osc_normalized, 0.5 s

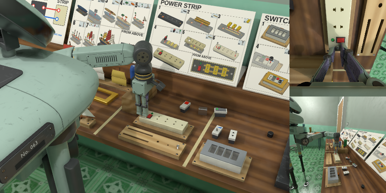R 658 -63 57, 0 0 -100, -100 4 0, 16. Base. Camera -268 -514 795, 75 36 -55, 43 -90 -1

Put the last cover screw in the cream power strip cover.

[-0.116, -0.184, 0.213, 0.000, 0.000, 0.000, 0.73, 0.000, 0.000, 0.000]
